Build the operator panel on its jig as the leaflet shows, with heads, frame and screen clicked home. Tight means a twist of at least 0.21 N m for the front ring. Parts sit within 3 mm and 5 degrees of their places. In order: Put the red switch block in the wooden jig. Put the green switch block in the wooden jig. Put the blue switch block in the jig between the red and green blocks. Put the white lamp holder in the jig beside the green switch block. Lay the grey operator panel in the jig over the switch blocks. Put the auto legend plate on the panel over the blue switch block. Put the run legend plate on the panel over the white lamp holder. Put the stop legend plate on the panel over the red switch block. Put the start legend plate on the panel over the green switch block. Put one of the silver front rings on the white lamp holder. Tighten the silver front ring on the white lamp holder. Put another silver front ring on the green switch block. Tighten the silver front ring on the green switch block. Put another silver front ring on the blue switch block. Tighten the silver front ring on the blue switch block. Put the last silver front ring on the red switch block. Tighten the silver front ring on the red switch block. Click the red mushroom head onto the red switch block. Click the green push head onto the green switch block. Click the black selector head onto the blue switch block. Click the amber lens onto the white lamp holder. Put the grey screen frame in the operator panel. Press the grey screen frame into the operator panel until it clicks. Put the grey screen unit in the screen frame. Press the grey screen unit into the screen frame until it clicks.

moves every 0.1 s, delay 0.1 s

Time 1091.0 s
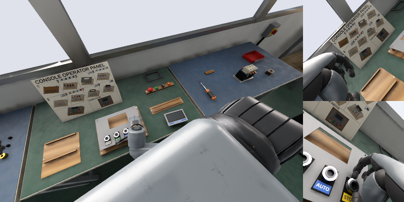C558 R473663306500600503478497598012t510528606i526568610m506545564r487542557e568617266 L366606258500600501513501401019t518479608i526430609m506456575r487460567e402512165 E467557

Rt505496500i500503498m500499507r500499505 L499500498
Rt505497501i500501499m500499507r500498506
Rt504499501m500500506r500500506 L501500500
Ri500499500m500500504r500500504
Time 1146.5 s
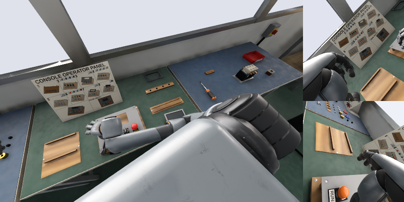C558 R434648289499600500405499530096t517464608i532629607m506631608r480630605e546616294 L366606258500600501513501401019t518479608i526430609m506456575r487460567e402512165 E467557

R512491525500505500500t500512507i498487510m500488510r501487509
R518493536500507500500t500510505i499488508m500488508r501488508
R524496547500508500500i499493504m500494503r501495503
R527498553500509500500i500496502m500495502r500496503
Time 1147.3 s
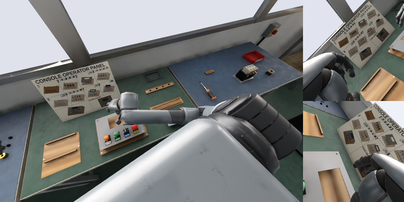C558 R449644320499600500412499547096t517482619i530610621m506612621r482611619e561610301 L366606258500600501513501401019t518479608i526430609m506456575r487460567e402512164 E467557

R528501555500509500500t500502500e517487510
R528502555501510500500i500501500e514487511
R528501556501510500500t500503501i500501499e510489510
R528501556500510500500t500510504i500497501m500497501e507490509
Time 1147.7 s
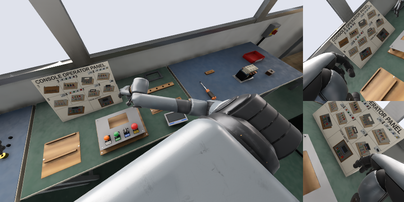C558 R462645347499600501421498561096t517481618i530610621m506611622r482611619e569605305 L366606258500600501513501401019t518479608i526430609m506456575r487460567e402512165 E467557

R527501555500510500500t500501501i500500501m500500501e505490509
R527502555501510500500t500501500i500501500m500499500
R528502556501510500500t500497499m500501499
R528501556501510500500i500501499
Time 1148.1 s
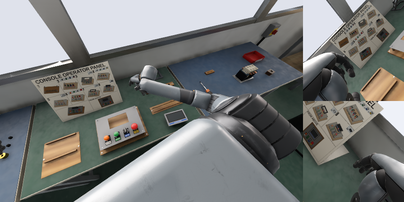C558 R474646371499600501431499572096t517485620i530611621m506610623r482611619e571601309 L366606258500600501513501401019t518479608i526430609m506456575r487460567e402512165 E467557

R528501555501509500500
R528502555501509500500
R528502555501510500500
R527504554501510500500
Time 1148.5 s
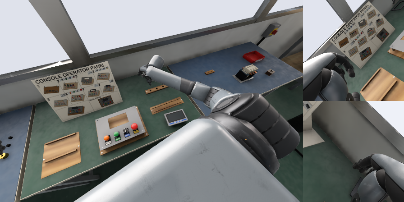C558 R485647393499600501440498580096t517483620i529608623m506611622r482611619e568597315 L366606258500600501513501401019t518479608i526430609m506456575r487460567e402512165 E467557

R527510553501510500500
R525516550501509500500
R520523540501508500500
R514528528501507500500
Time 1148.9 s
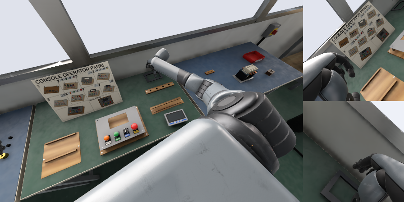C558 R498652419499600501454498589096t517483620i529608623m506611622r482611619e559593322 L366606258500600501513501401019t518479608i526430609m506456575r487460567e402512165 E467557

R508527515501506499500
R503521505501504499500
R500512500
hold
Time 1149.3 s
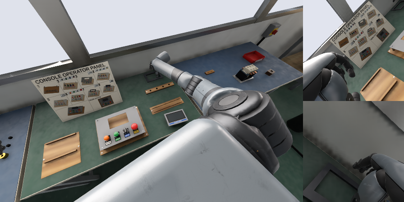C558 R502661428499600501461498592096t517483620i529608623m506611622r482611619e549593325 L366606258500600500513500401019t518479608i526430609m506456575r487460567e402512164 E467557

hold
hold
hold
hold
R499501500
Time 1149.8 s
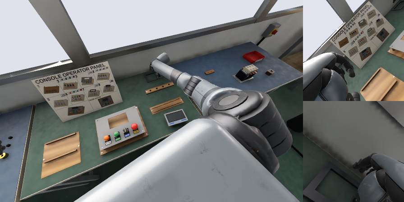C558 R502663428499600502462498592096t517483620i529608623m506611622r482611619e548593325 L366606258500600501513501401019t518479608i526430609m506456575r487460567e402512164 E467557

hold
hold
hold
R498507501
R496515503500499500500
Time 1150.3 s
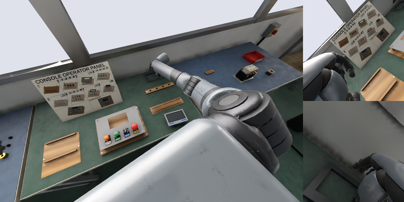C558 R502663428499600502462498592096t517483620i529608623m506611622r482611619e548593325 L366606258500600501513501401019t518479608i526430609m506456575r487460567e402512165 E467557

R495521503500499501500
R496523502
R499519500
R500511500
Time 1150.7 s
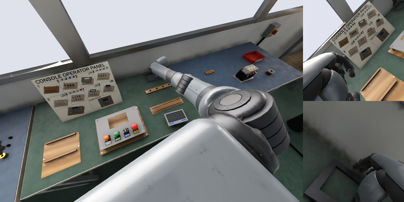C558 R500672429498600502461498592096t517483620i529608623m506611622r482611619e537591327 L366606258500600501513501401019t518479608i526430609m506456575r487460567e402512164 E467557

R501505499
hold
hold
hold
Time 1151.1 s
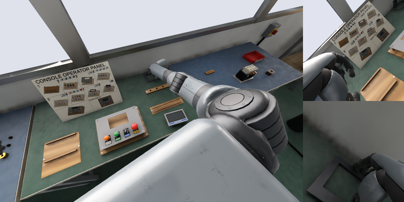C558 R500675429499600502461497592096t517483620i529608623m506611622r482611619e532590328 L366606258500600501513501401019t518479608i526430609m506456575r487460567e402512165 E467557

R500499501
R500498500t500502502i500495502m500498502r500498501
Rt500504502i499493502m500496502r500496502
R501500500t500505502m500495502
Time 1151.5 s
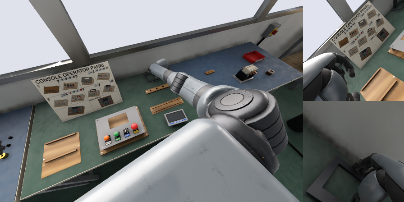C558 R500674429499600502461498592096t517484620i529605624m506610623r482610619e533590327 L366606258500600501513501401019t518479608i526430609m506456575r487460567e402512164 E467557

Rt500505502m500495501r500496501
Rt500499500m500495501r500496501
Rr501494500
Rm500494501r501494500
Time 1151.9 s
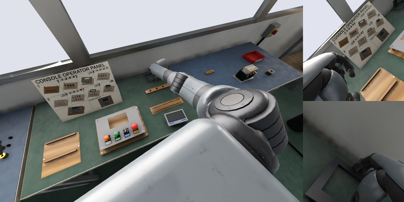C558 R500674429498600502461497592096t517486621i529603624m506606624r482605621e533590328 L366606258500600501513501401019t518479608i526430609m506456575r487460567e402512165 E467557

Rm500495500r500495500
Rt500501500m500495500r500499500
Rm500495500
Rm500494500
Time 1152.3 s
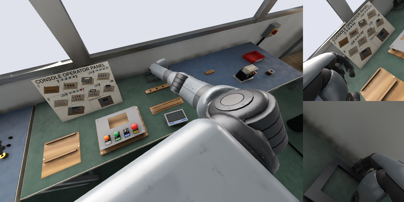C558 R500674429498600503461497592096t517484621i529602624m506602624r483600621e533590328 L366606258500600501513501401019t518479608i526430609m506456575r487460567e402512165 E467557

hold
Rt500499499i501507498m500509499r500503500
Rt500502500i501506498
Rt500502500m500508499r500503500
Rm500502500
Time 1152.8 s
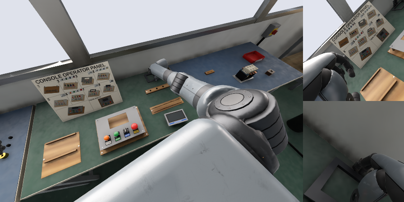C558 R500674429499600502461497592096t517483620i529607623m506607624r482603621e533590328 L366606258500600501513501401019t518479608i526430609m506456575r487460567e402512165 E467557

Rt500501500
hold
hold
R500501500
hold
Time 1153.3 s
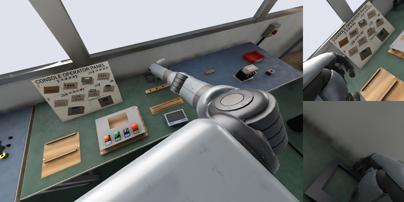C558 R500674429499600502461498592096t517484619i529608622m506609623r482604621e533590328 L366606258500600501513501401019t518479608i526430609m506456575r487460567e402512165 E467557

hold
R500500500
R500499500
R500499500
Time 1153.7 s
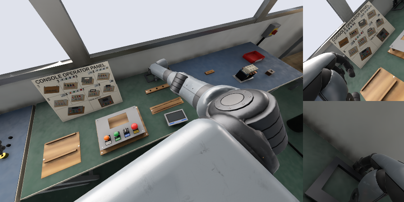C558 R500674429499600502461498592096t517484619i529608622m506609623r482604621e532590328 L366606258500600501513501401019t518479608i526430609m506456575r487460567e402512165 E467557

R500499500
R500500500
R500501500
hold
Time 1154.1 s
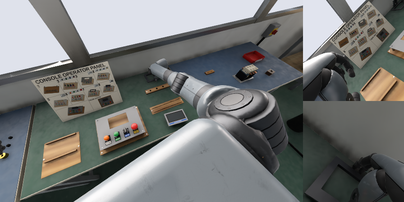C558 R500674429499600502461498592096t517485620i529608622m506609623r482604621e533590328 L366606258500600501513501401019t518479608i526430609m506456575r487460567e402512165 E467557

hold
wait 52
R500500500
R500495500
R499489499
